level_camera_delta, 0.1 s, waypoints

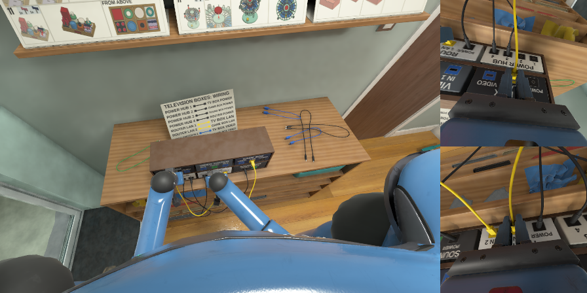R -21 841 329, -7 91 41, -99 0 -17, 13. L -200 750 300, -8 90 43, -98 0 -18, 13. Base. Camera 873, 0 85 53, 100 0 0

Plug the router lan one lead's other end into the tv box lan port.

R499500504501499501487 L498502508500501500487 B500500500
